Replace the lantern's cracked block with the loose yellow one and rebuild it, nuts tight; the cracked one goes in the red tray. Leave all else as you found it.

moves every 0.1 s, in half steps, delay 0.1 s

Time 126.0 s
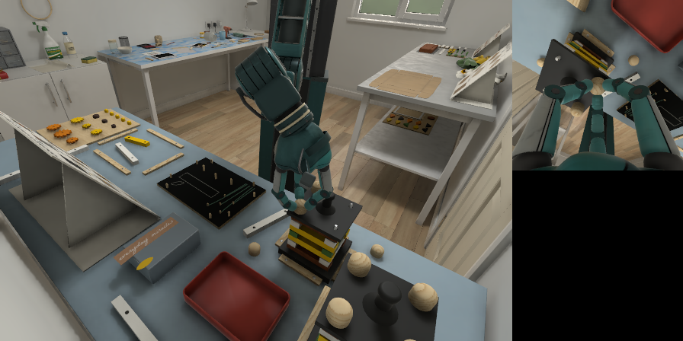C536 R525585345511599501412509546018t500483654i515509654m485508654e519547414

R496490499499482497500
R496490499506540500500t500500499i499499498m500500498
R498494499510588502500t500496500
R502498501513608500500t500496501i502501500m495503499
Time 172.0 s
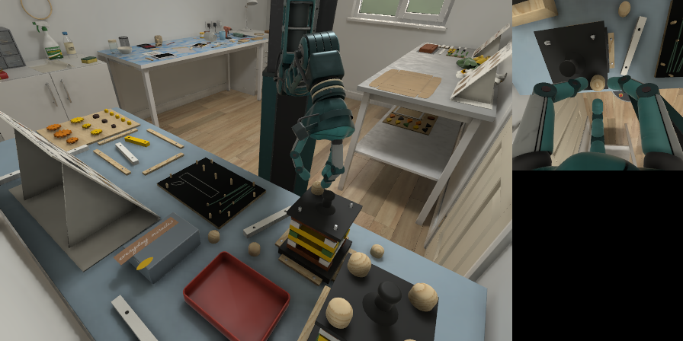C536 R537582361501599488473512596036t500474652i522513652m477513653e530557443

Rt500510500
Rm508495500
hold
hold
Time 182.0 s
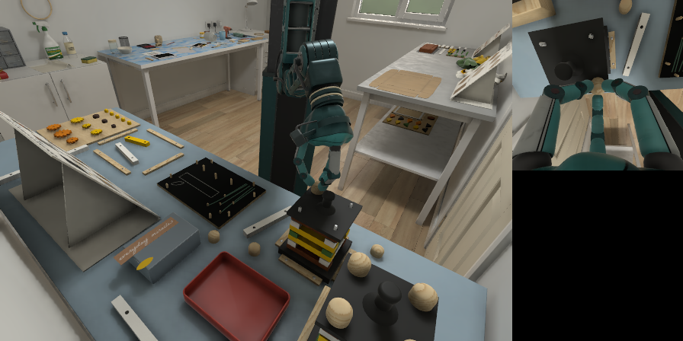C536 R537585361502599487475513596016t500484652i514508653m485508652e530557445

R500508500500390513500t500502500i499500498
R501508498499386515500t500504500m504498501
R500508500499386515500t500506500i498499499
R500506500500394513500t500506499i497498500m506497500
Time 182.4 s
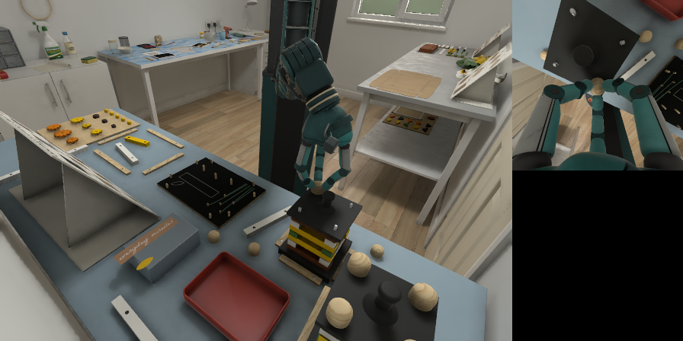C536 R537585361501599487423509564018t500483653i515509652m485509653e528556438

R499496502502432507500t500507498i496497501m508495497
R497490503504480501500
R497492501502538494500t500500498i499499499m502499496
R497496501502586490500t500497498m499501497
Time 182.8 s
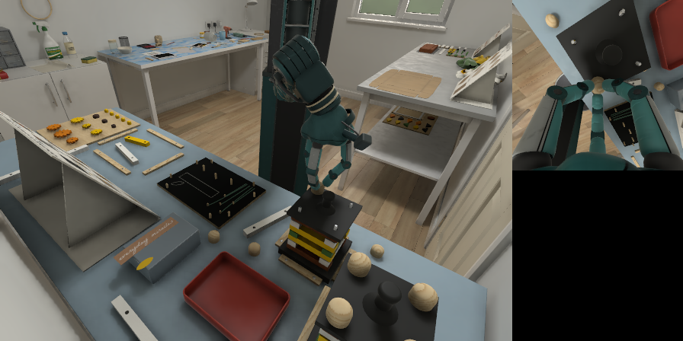C536 R537585361501599487400502509016t500485654i515508653m486508655e526554430

R499498502501606485500t500493498m495503497
R502498501501610485500t500495500m498501500
R503500499500612487500t500500501m499500501
R503500499500602489500m501499502
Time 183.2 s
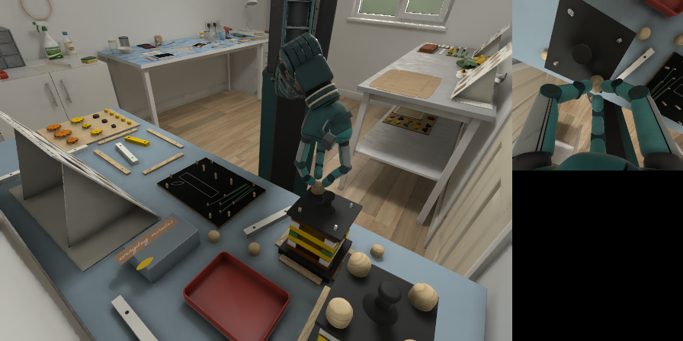C536 R537584361502599489433509573017t500481651i513508652m485509650e528557440

R503498499498564493500t500503501
hold
hold
R499502502500500500500
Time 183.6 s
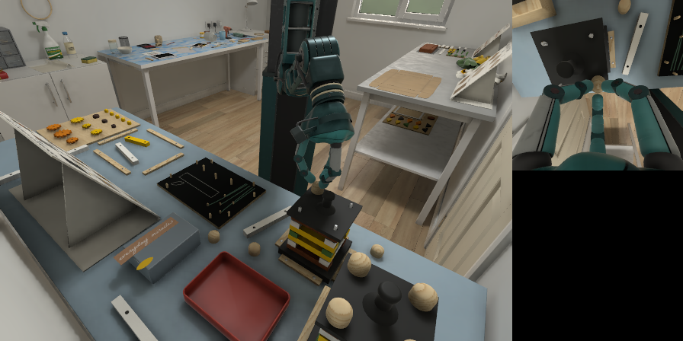C536 R537583361502599488476512596015t500484652i513508652m486508652e530557444

hold
R500502500
R501510498
R501518498500492500500
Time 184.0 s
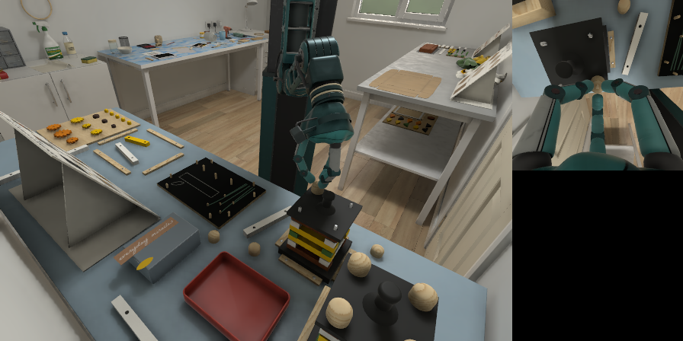C536 R537584361502599488476512596015t500484652i513508652m486508652e530557445

R500514500500454506500
R499510502500412511500i500500501
R498510499500392513500t500502500i500500502m500500501
R499508497500388513500t500504499m501500501
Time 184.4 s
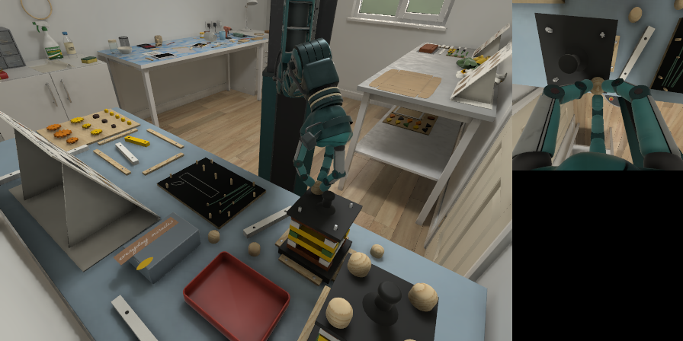C536 R537585361501599488446511583017t500482653i514508652m486508652e529557443

R501508498500388513500t500505499i498499501
R500506500500394513500t500506498i496498499m504498499
R499496502502434507500t500506497i495497497m506496497
R499488504504482501500
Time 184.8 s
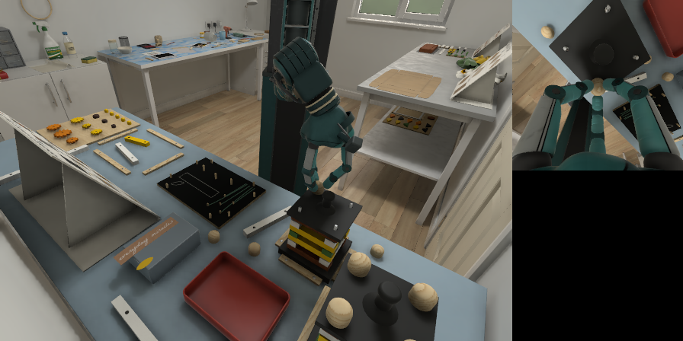C536 R537585361501599487402504518019t500484653i516509655m484509654e527555432

R497490501502540494500t500499500i498499498m503498498
R499496502502586490500t500496502i499500498
R499498502502608488500t500496502i501501500m498501500
R502498501500610487500m498501501
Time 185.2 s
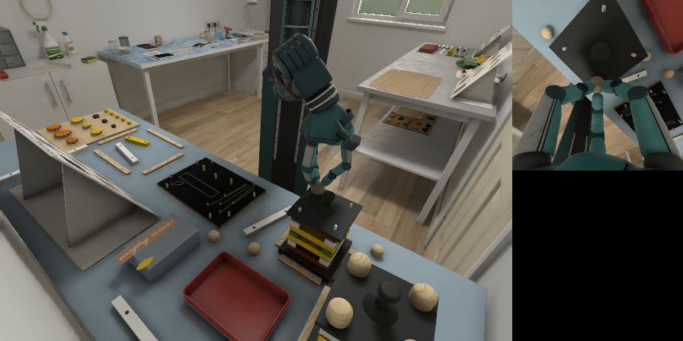C536 R537584361501599488408506540012t500485652i512507652m488507652e527555434

R503500499500610487500i501501501
R501502498500604489500
R501508498498564493500
R501516498498516499500
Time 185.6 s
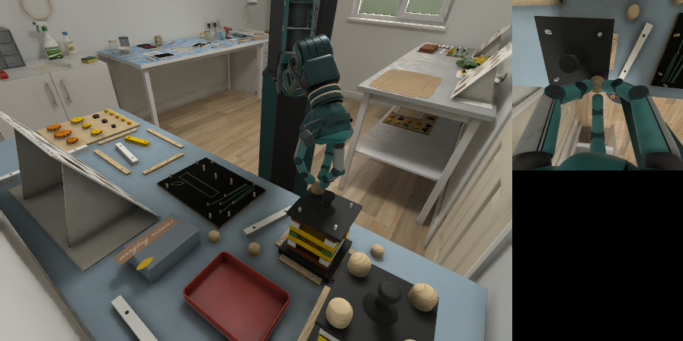C536 R537584361502599489458511590015t500484653i513508652m486508653e529557443

R500514500498458506500
R500510500500412511500t500501499m501499499
R500510500500390513500t500503499i500500501
R501508498500386513500t500505498m503498499
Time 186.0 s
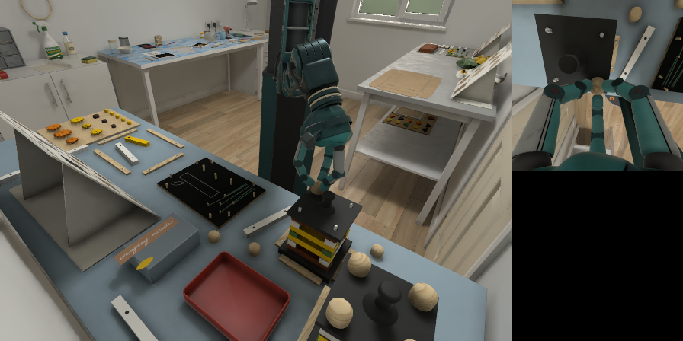C536 R537585361501599488447511584018t500482653i514508652m485509653e529557443

R500508500500386513500t500506498i499499501m504498499
R500506500500394513500t500506498i497498500m505497499
R499496502500432506500t500507498i496497498m506496498
R499488502502482501500
